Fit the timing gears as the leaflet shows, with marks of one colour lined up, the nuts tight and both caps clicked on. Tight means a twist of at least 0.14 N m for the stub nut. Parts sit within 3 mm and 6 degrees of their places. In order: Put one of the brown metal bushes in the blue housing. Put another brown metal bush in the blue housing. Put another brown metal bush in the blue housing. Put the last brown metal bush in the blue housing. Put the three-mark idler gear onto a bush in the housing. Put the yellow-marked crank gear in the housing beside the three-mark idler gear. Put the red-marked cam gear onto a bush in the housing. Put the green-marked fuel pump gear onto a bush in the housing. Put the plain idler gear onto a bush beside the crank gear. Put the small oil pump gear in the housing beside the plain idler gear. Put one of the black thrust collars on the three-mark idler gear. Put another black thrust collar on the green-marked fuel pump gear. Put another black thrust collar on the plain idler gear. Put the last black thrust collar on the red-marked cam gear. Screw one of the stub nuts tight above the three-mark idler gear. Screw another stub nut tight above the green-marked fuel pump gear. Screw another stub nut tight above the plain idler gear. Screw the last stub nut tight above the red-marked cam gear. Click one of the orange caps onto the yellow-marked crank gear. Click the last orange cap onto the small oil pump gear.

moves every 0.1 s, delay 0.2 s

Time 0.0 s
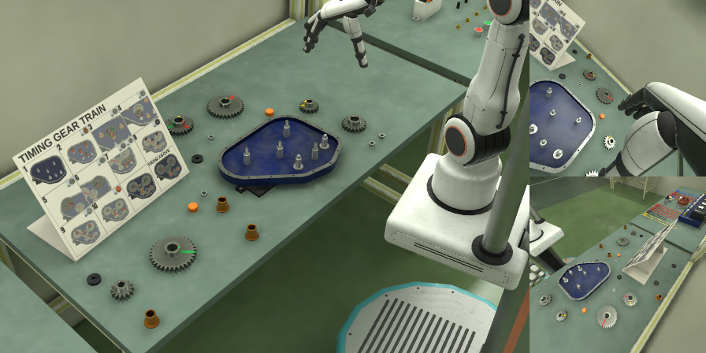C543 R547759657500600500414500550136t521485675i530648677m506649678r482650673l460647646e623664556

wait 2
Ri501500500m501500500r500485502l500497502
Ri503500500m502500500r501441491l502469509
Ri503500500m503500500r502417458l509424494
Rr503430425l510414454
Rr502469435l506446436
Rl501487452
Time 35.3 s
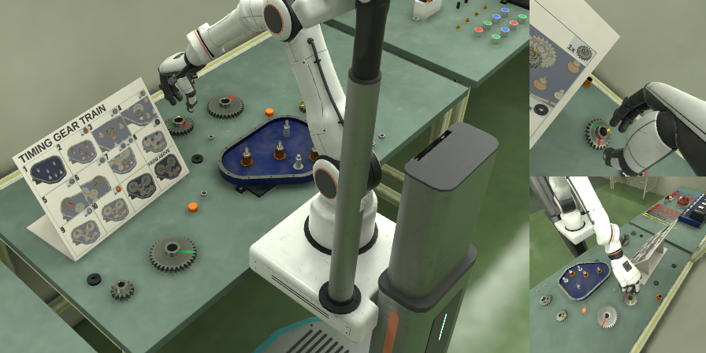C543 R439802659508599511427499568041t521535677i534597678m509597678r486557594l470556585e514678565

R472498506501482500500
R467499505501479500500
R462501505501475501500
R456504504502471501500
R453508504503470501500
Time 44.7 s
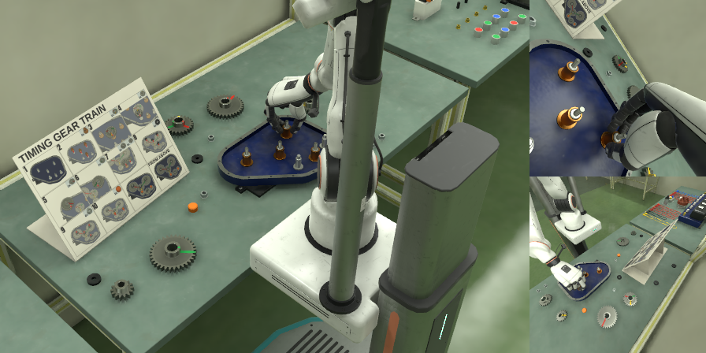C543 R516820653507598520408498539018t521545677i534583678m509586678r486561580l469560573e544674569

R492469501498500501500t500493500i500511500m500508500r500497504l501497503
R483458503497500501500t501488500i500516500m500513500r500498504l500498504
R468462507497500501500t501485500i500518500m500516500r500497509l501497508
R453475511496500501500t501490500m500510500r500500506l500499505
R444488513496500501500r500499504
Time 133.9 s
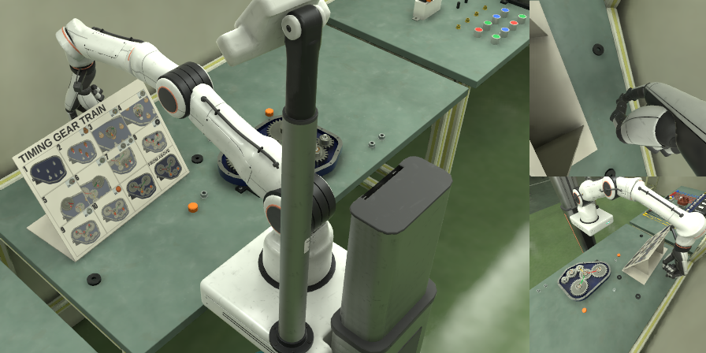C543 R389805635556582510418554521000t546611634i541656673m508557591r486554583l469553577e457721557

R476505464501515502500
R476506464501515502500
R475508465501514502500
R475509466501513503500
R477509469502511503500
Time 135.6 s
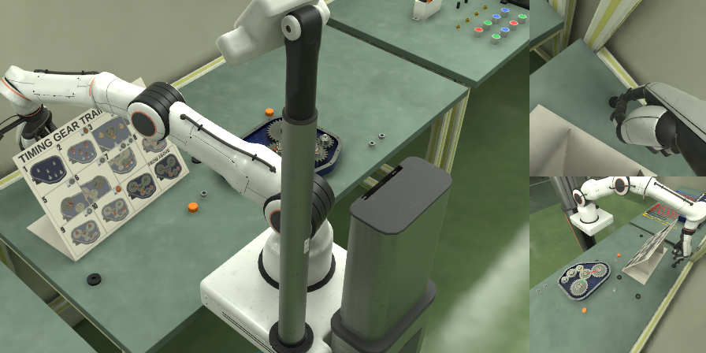C543 R361814597549586486436546562000t546611634i541656673m508557591r486554583l469553577e444723541

hold
R501503500500501501500
R501507501
R502509501499500501500
R501507500
R501505500
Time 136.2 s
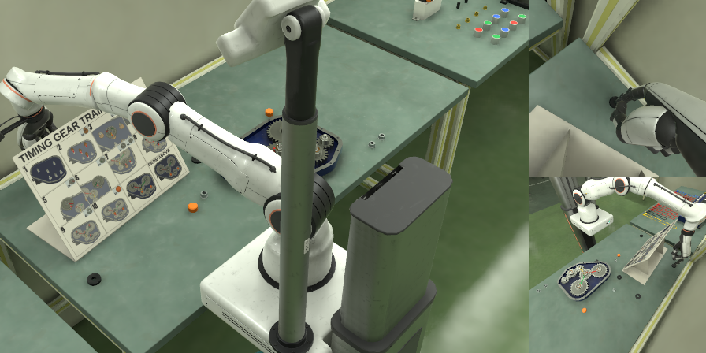C543 R361815597548587485436546562000t546611634i541656673m508557591r486554583l469553577e444724541

R501504500
Ri500501499
R503503499
Ri501503498
hold
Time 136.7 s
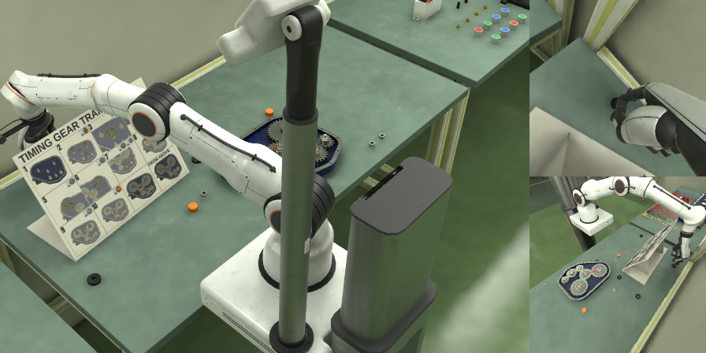C543 R361818598547587485435545562000t546611634i540654673m508557591r486554583l469553577e444724542

Ri501503499
R505503501500500497500
R508504504
R511504509499500497500i500504499
R513504514498501496500
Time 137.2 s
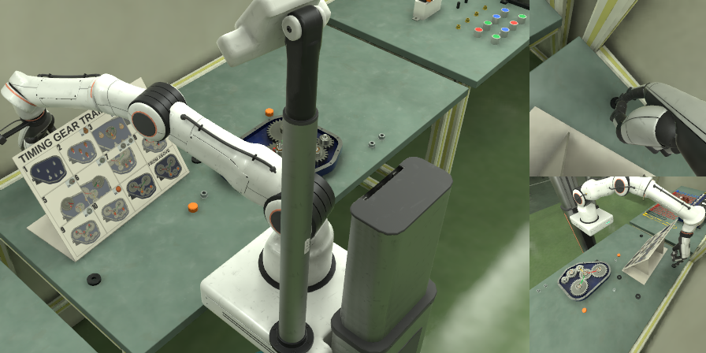C543 R361818598547587486435544562000t546611634i542654673m508557591r486554583l469553577e444724542

R516504518i499503499
R518504520498502497500
R517504517i498503499
R514504512
R510504505499501496500i497502500
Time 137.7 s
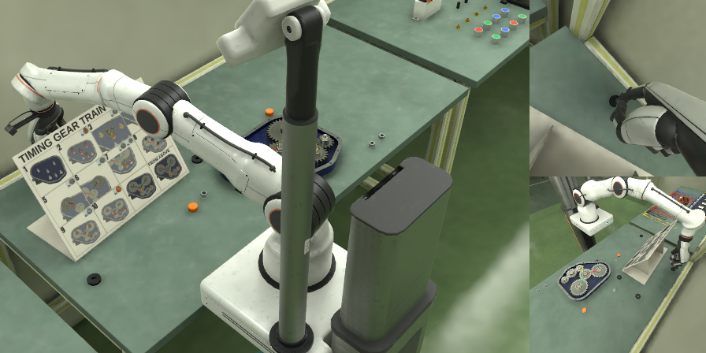C543 R366818607547587484436546562000t546611634i542656672m508557591r486554583l469553577e446725546

hold
R506504500499501497500i498500500
Ri499501499
hold
Ri499500500
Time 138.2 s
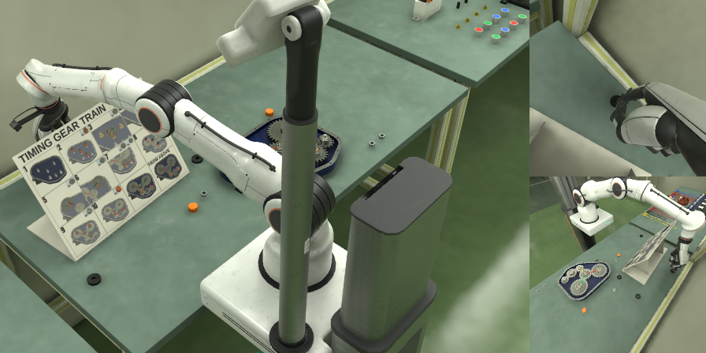C543 R368818609547587484437546562000t546611634i540657672m508557591r486554583l469553577e447726547

R506503501
R507502504499501498500i500499501
R510501508498502499500
R514500512
R517501516498502499500
R519501518497502499500
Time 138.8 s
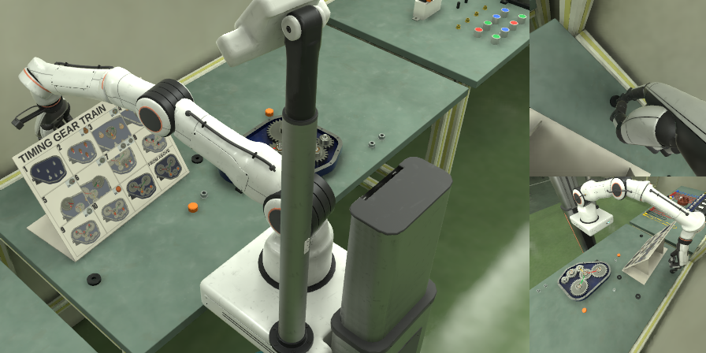C543 R369818611547587483437546562000t546611634i541657672m508557591r486554583l469553577e448726549

R521501521497502499500
R522501521498502499500
R522501520497502499500
R523501520497503500500i500500499
R524501520497503500500
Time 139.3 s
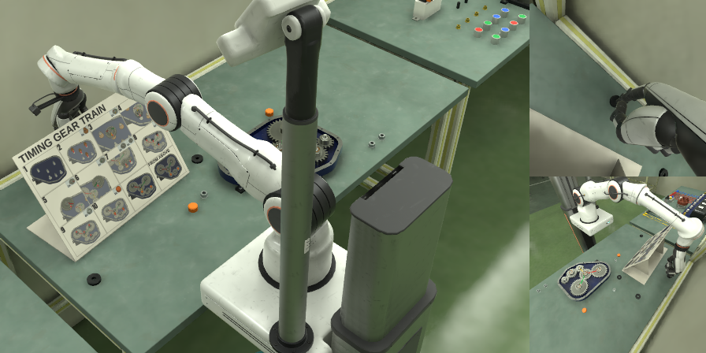C543 R378817621546586479438548562000t546611634i541656673m508557591r486554583l469553577e452727554

R525501519497502500500
R524501518496502501500
R525501518496503501500i499500500
R525501518496503501500i499499500
R525501518497503501500
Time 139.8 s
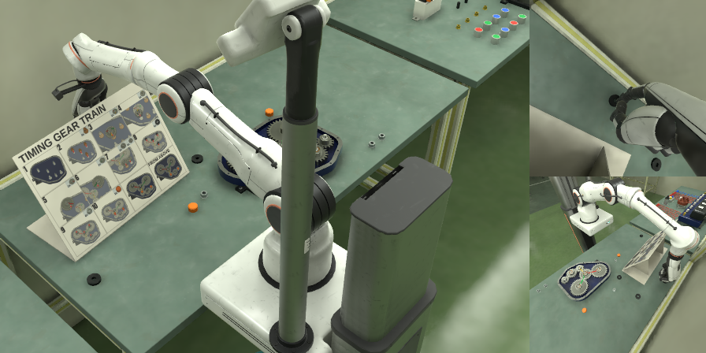C543 R389817632543586472439550562000t546611634i541656672m508557591r486554583l469553577e458727561

R526501517496503501500i499499501
R527501516496503502500i499499501
R527501515496503502500
R527501514496503502500i499502500
R527501514496503502500
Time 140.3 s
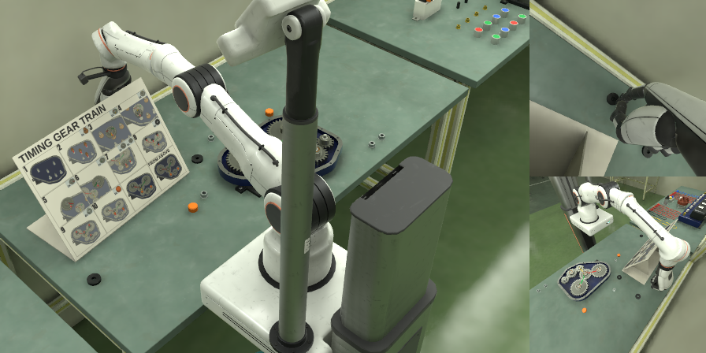C543 R401818642537586464440552561000t546611634i541654673m508557591r486554583l469553577e465728568

R528501514496503502500i499503499
R526502512495503502500
R523502509496502502500
R518502505497502501500i499501500
R513501503498502500500
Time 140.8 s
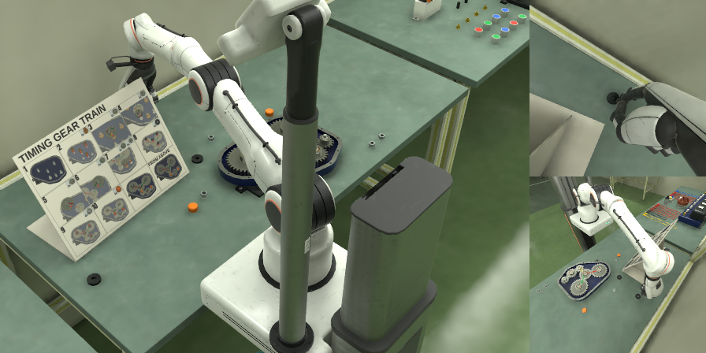C543 R414818650530585456440553561000t546611634i541656672m508557591r486554583l469553577e473729574

R507497502499501500500i501499500
R503494500
R501489498
R500484498
R500485499
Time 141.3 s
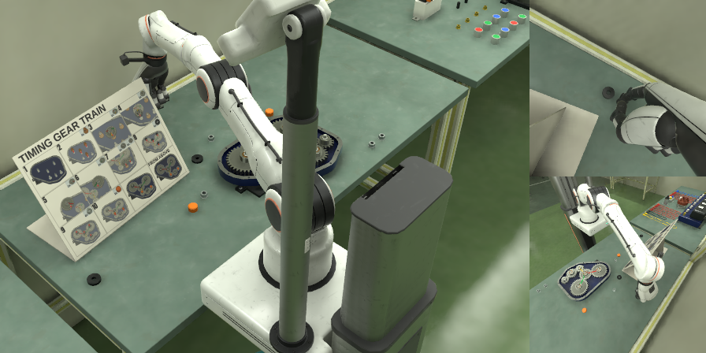C543 R420818652528584453441554560000t546611634i541656672m508557591r486554583l469553577e476730576

R501492499
hold
hold
hold
hold
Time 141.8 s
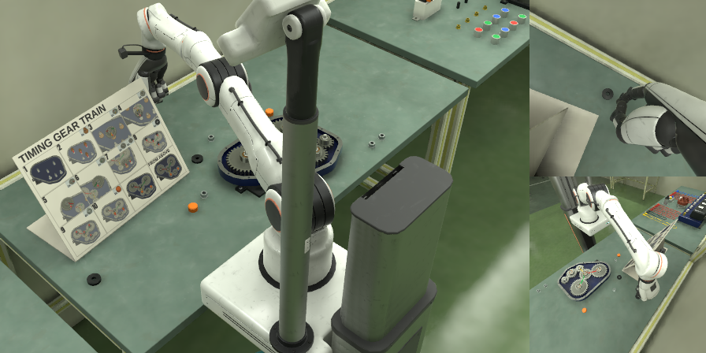C543 R420813652528584453441554560000t546611634i541656672m508557591r486554583l469553577e476728575

hold
R500500498
hold
R500499498
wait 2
R501497499501497502500
